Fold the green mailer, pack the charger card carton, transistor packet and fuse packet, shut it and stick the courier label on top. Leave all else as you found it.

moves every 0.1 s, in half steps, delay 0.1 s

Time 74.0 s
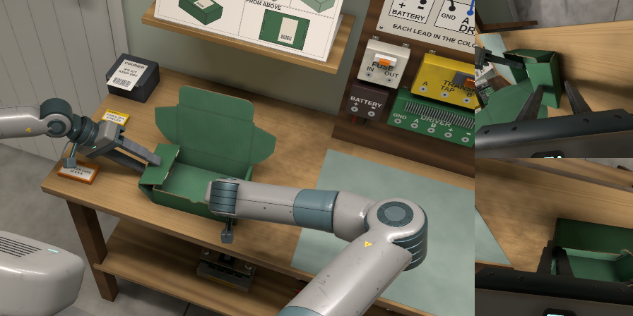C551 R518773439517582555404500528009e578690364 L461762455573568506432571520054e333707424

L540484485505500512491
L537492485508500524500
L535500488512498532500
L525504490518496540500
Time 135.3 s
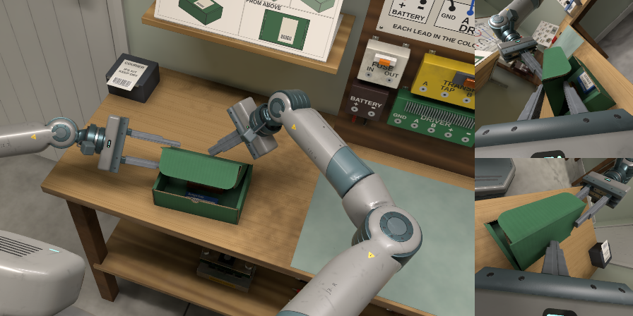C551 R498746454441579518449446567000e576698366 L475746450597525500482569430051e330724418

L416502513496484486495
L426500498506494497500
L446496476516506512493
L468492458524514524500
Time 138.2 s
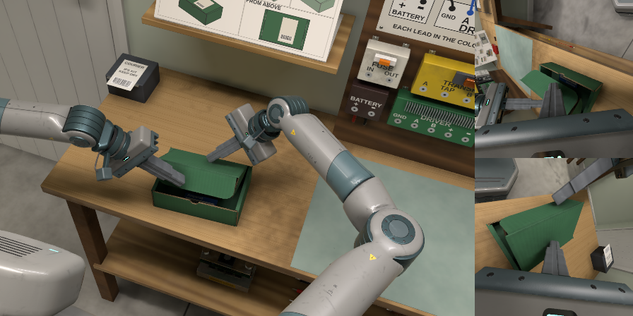C551 R497749451440579516447446566000e577699365 L481747431570572504429570493000e350701432

R496514486 L498536493
R496514486 L497532492
R496514486 L497528489
R498514487 L497526489e501512499
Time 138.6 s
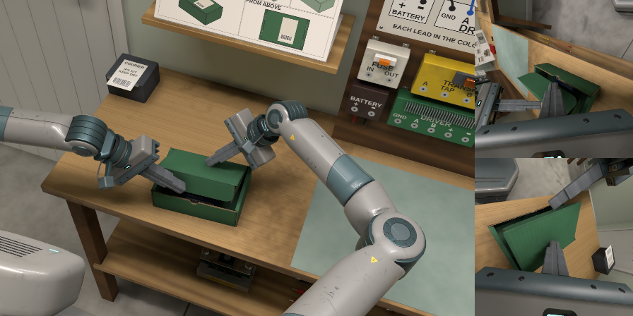C551 R496751449440579516447446566000e578700364 L481753430570572504429570493000e349705432

R498514487 L498526487
R498514490 L495524485
R500514492 L485512478
R500516492 L470498470
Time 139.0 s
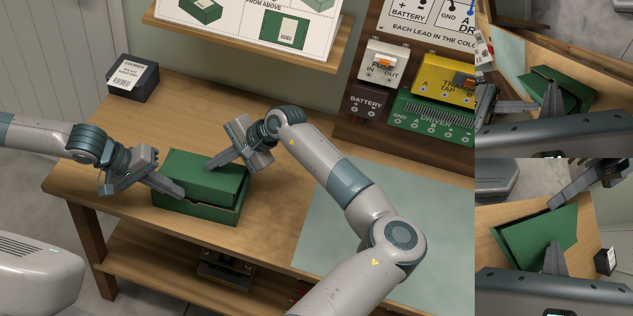C551 R496753448440579516447446566000e579702363 L480757428570572504429570493000e348707431

R498518493 L445480469
R500520494 L428468470
R500524494 L438470479
R500526494
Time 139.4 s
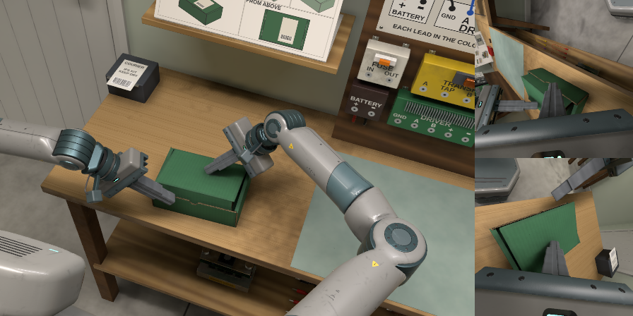C551 R496755447440578516447446565000e579703363 L472754424570572505429570493000e339705427

R500526497 L486492495
R500524497
hold
hold
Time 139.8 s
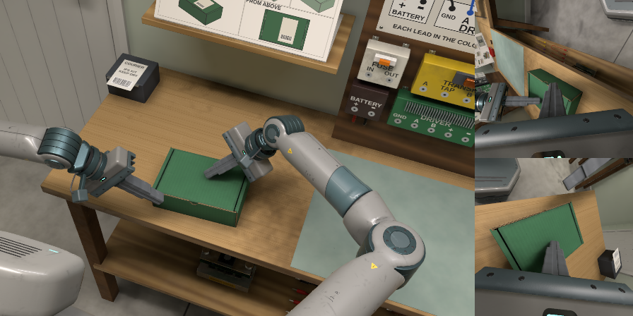C551 R495759447440578516447446565000e579705362 L469753423570572505429570493000e337704426

hold
hold
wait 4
R501490499 L490500523501496496500
R503470497 L478502548501492490500
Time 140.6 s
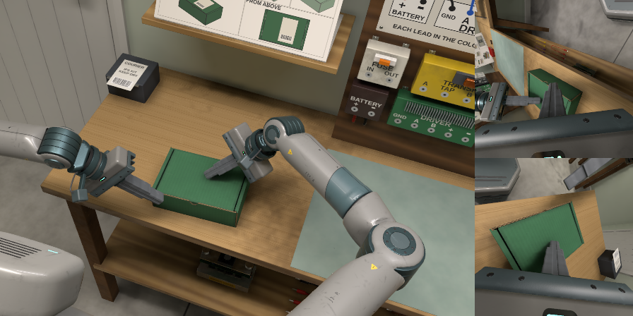C551 R495759447440578516447446565000e579705362 L469753424570571505429570492000e337704426

R514446496501496493500 L463504580503488484500
R525428496505494486500 L453502600503484479510e430512455
R542438492507490477500 L445502615506482476508e430508453
R558460490511488470500 L443504623506482473507
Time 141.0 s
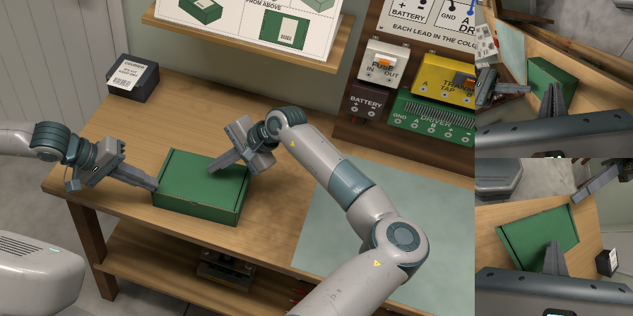C551 R499750446444582516442448563000e580698362 L462753438576564511437577488010e327706420

R567480488512484465500 L440504626506482473500
R572486489514484464500e508454491 L441504628506480473500
R573488488514484464500e509452487 L441504628506480473503
R572490489512484465500 L441502628507480474506
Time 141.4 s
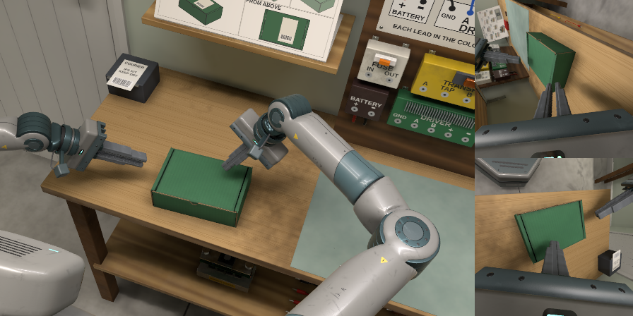C551 R509748445459589518428456554000e582691360 L453754458583552520450585485012e319708413

R565490488511486467500 L441504628506480476500
R553492492509488473500 L440502629507478474503
R536494492506492481500 L440504629506478473500
L440504629506478473503
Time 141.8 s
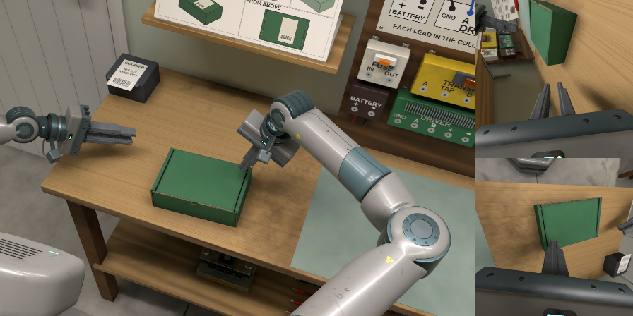C551 R518747444472594521419465547000e583686358 L444755478587539530464592483018e316715410

L441504628506480473500
L440504626506480473504
L440504626506480473500
L440504623506480473505
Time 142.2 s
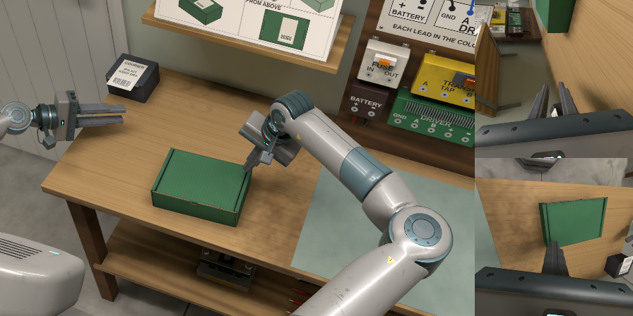C551 R519747444474594521418467546000e583686357 L435756499588526540480596482025e320730408

L447504609506482476500
L456504590505484480500e560572503
L472502558e547548502
hold
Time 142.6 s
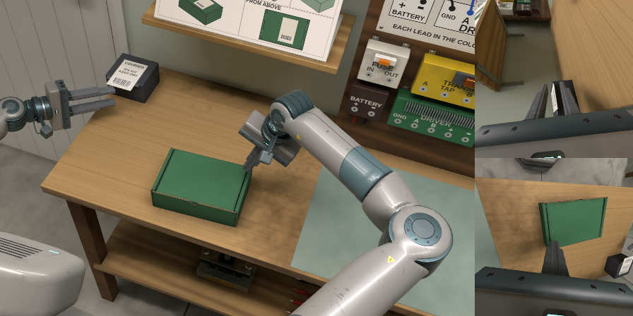C551 R519746444474594521418467546000e583685358 L427757514587515547493598483030e328742408

L496498510
hold
hold
hold
hold
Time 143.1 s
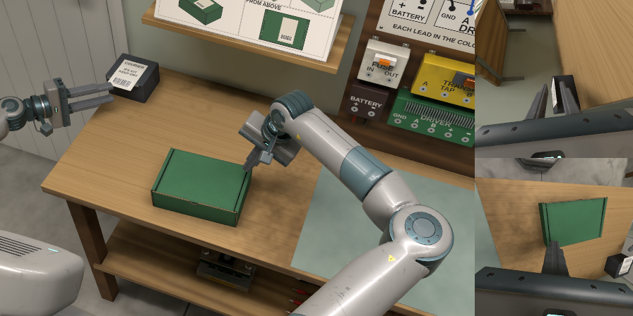C551 R519747444474594521418467546000e583685358 L427757516586514549494598483030e329743408

hold
L501496496
L501494496
hold
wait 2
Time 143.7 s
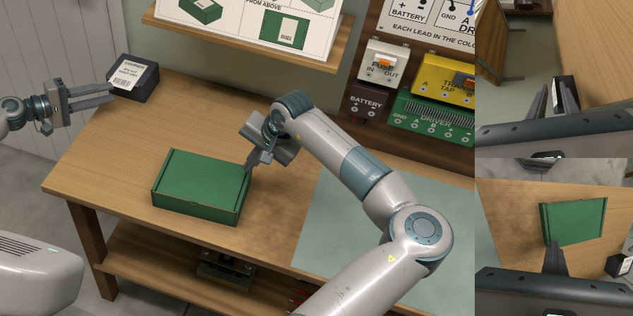C551 R519747444474594521418467546000e583685358 L427757516586514549494598483030e329743407

hold
L509498508
L517500520
L530502535
L536504543500500500497
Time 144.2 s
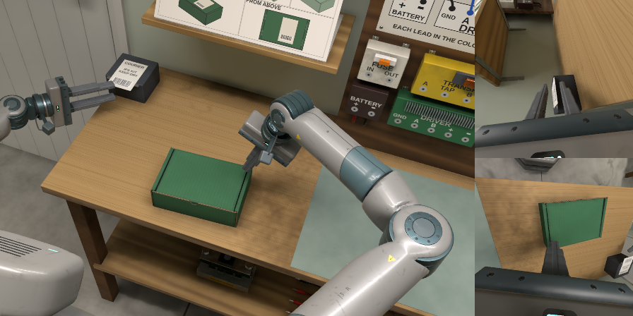C551 R519746444474594521418467546000e583685358 L429757519586514549494598483030e332743410

L532502539
L524502530
hold
hold
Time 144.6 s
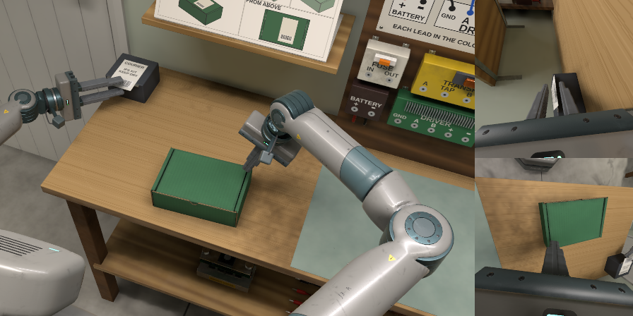C551 R519747444474594521418467546000e583685358 L433758524586514548494598483027e339744414

hold
hold
L501498499500498500473
hold
hold
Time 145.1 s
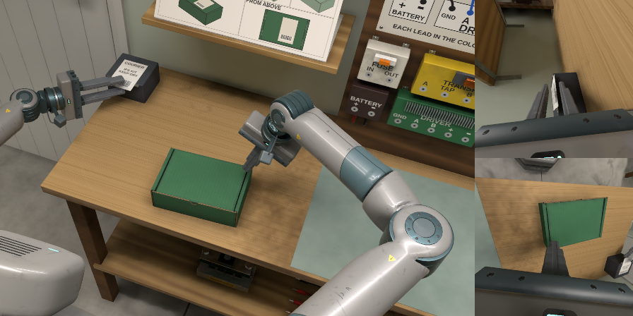C551 R519746444474594521418467546000e583685358 L433758525586514549494598483007e339744414

hold
hold
hold
L497494489
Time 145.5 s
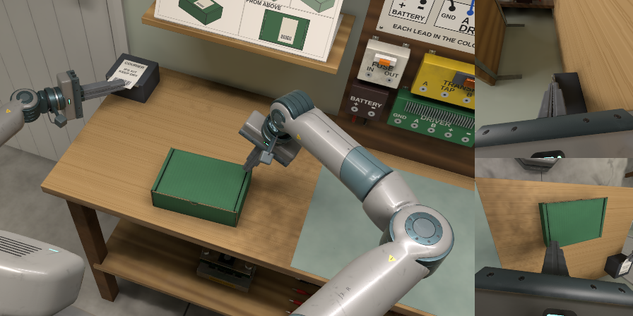C551 R519746444474594521418467546000e583685358 L433758525586513549494598484000e340744414

L493486481
L488470465
L486450450
L490430434
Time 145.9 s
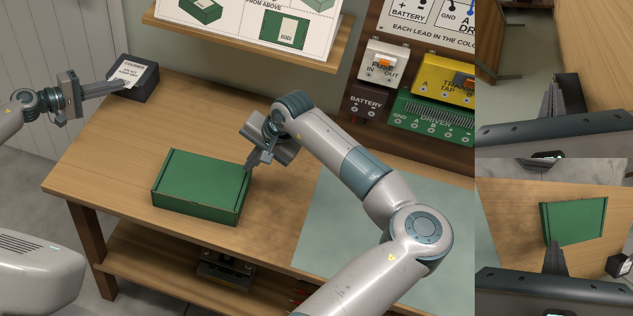C551 R519747444474594521418467546000e583685358 L433756522586514549494598483000e334742412

L510424423
L539438409
L564460399500500500500
L570480404
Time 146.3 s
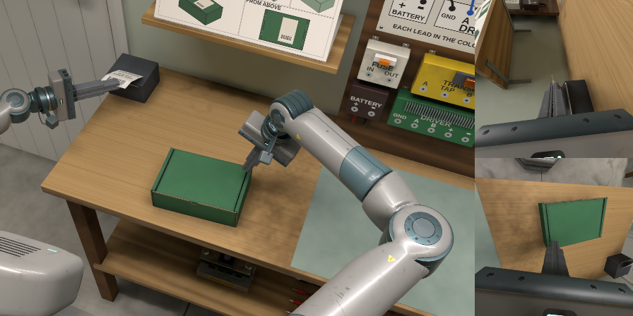C551 R519746444474594521418467546000e583685358 L434745510586514550494598483000e324733409

L565490416501500499500
L556494429
L553496435
L553496435500500500500
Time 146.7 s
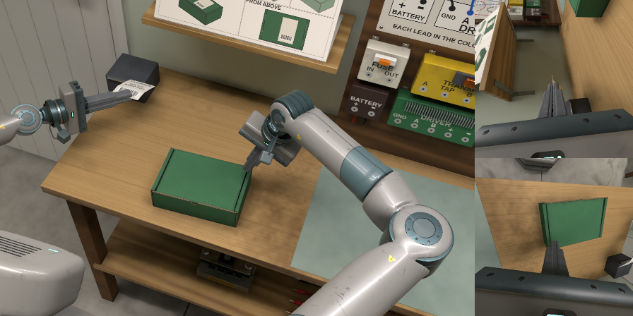C551 R519747444474594521418467546000e583685358 L445744498585513550494598484000e321723411

L551496435
L548498435
L553502429
L566502414499498501500
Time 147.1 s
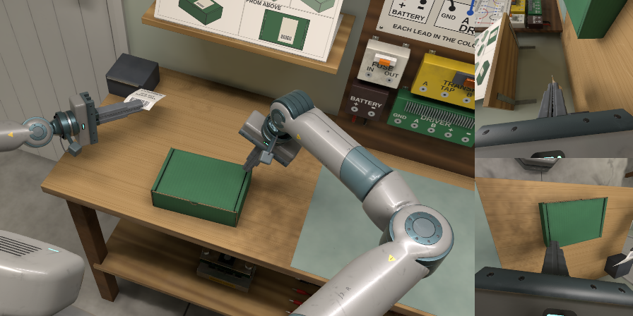C551 R519747444474594521418467546000e583685358 L453744488585513551495599484000e323709417

L580500400
L589500389
L592502386500498503500
L592502383
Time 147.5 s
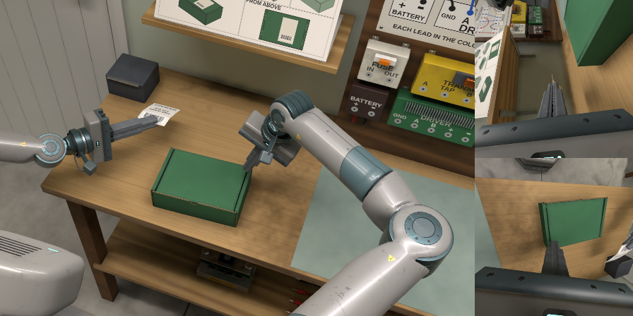C551 R519747444474594521418467546000e583685358 L465744473585513551495598483000e332703423

L592500383500498500500
L592500383500498500500
L595500383500496500500
L595500383
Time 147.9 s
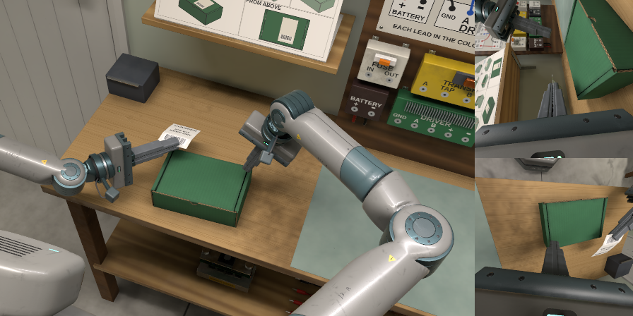C551 R519747444474594521418467546000e583685358 L480744455584513552495598483000e347704431

R492500503 L591508388e636532537
R478506512500502500500 L580526397500498500500
R456512525 L561544415
R437520537500504500500 L535554443
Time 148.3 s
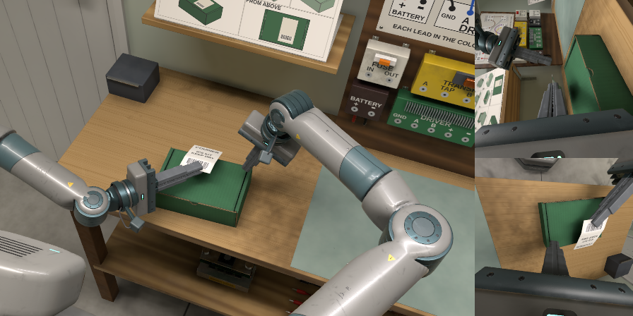C551 R518747445474594521418467546000e581685360 L494746438583514554495598483000e367710436

R427522545500504500500 L515552465
R430520542 L502544480
R444514533501504499500 L498532487
R466508520
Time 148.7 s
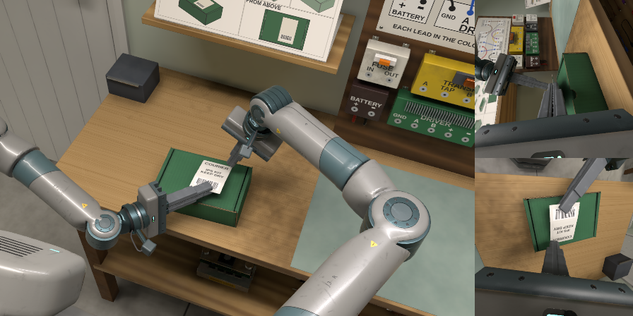C551 R507751451474594521419467548000e573687368 L497755432583513554495598483000e372718435

hold
hold
R499498499501500501500
hold
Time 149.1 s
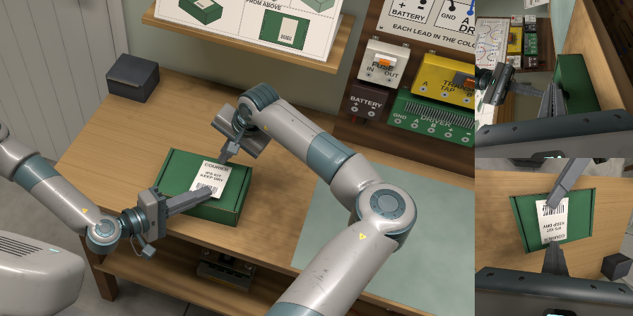C551 R504752453475594522419467549000e572687370 L497756432583513554495598483000e372719435

L499498499
hold
hold
L496498499
hold
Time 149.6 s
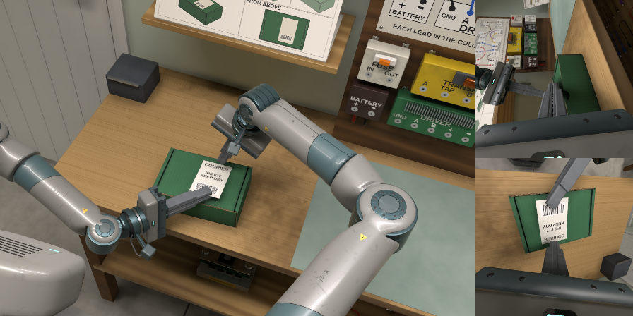C551 R504751453474594522419466548000e572687370 L497756432583513554495598483000e371719435

hold
hold
hold
R485516502500498500500
R472532507500496500500
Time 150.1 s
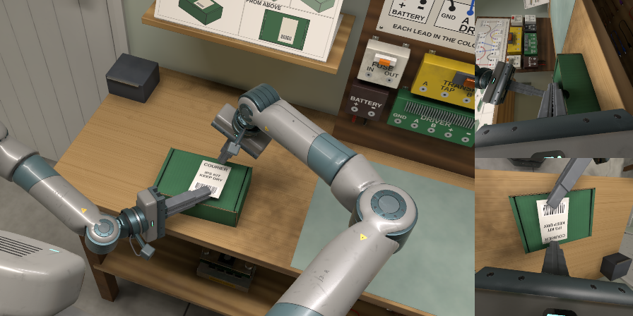C551 R504752453474594522419466548000e572687370 L496756432583513554495598483000e371719435

R472542507
R482540505 L500500500
R492532500
R497526497
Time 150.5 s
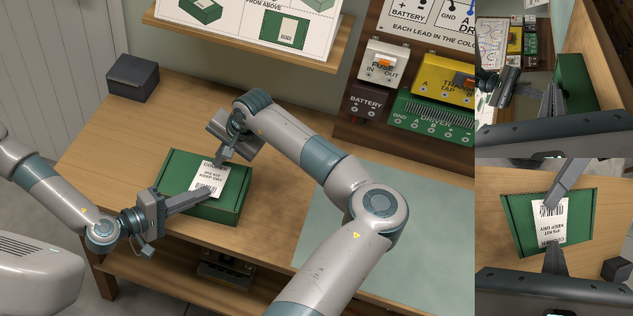C551 R501758455474594521418467547000e570691372 L496756432583513554495598483000e371719435

R500518497 L500498497
hold
R500512497 L500494497
L500490494500500500514
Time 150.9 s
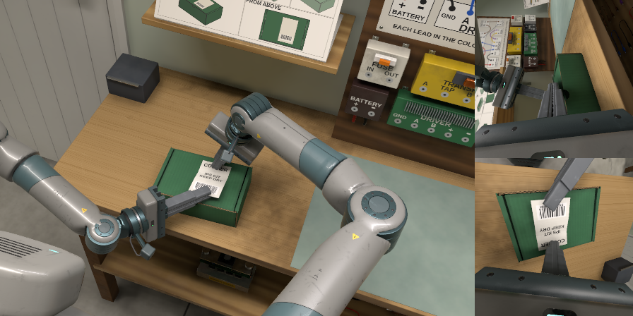C551 R500759455474594522418466547000e570692372 L496756432583513554495598483000e371719435

L495488485
R500508497 L489490471
R500486497 L474492460
R498466490 L458490457500502500500
